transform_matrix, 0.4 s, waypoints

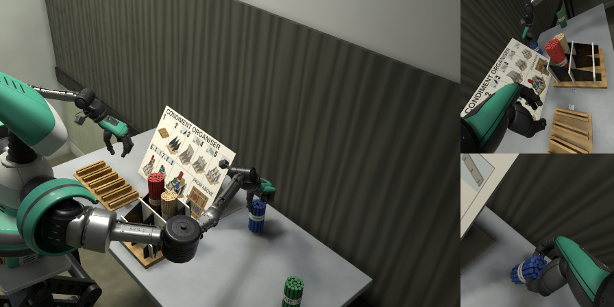R 683 -278 117, 1 1 -100, 100 9 1, 46, tips 15 14 124, 24 73 125, 6 77 125, -10 40 63, -21 39 57. L 416 173 203, -1 -1 -100, -65 76 0, 26, tips 15 -27 124, 24 -67 125, 6 -67 125, -10 -40 66, -22 -39 60. Base. Camera -255 -1146 1194, 56 61 -56, 75 -66 4
right matrix: -0.093 0.996 0.009 0.683 0.996 0.092 0.007 -0.278 0.006 0.010 -1.000 0.117; gripper: 0.046; thumb: 0.015 0.014 0.124; index: 0.024 0.073 0.125; middle: 0.006 0.077 0.125; ring: -0.010 0.040 0.063; little: -0.021 0.039 0.057
left matrix: -0.758 -0.652 -0.009 0.416 -0.652 0.758 -0.007 0.173 0.011 0.000 -1.000 0.203; gripper: 0.026; thumb: 0.015 -0.027 0.124; index: 0.024 -0.067 0.125; middle: 0.006 -0.067 0.125; ring: -0.010 -0.040 0.066; little: -0.022 -0.039 0.060
base: 0.000 0.000 0.000

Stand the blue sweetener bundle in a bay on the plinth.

right matrix: -0.156 0.988 0.010 0.671 0.988 0.156 0.008 -0.273 0.006 0.011 -1.000 0.198; gripper: 0.031; thumb: 0.016 0.032 0.122; index: 0.023 0.063 0.124; middle: 0.006 0.067 0.123; ring: -0.010 0.040 0.059; little: -0.020 0.040 0.054
left matrix: -0.758 -0.652 -0.008 0.415 -0.652 0.758 -0.007 0.173 0.011 0.000 -1.000 0.203; thumb: 0.015 -0.026 0.124; little: -0.021 -0.039 0.059
